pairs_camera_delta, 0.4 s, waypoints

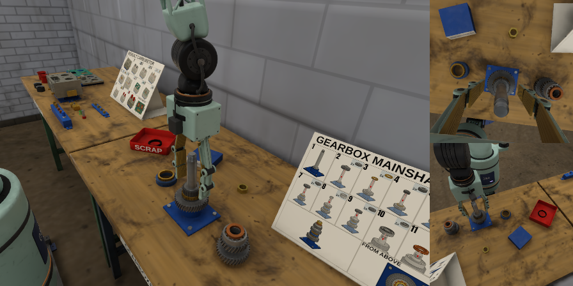R -64 106 725, -5 87 50, 64 41 -65, 100. Camera 578, 5 -87 -50

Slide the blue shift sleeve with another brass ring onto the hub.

position x=+3 y=-107 z=-56 rotation rx=+0.1 ry=+0.0 rz=+0.1
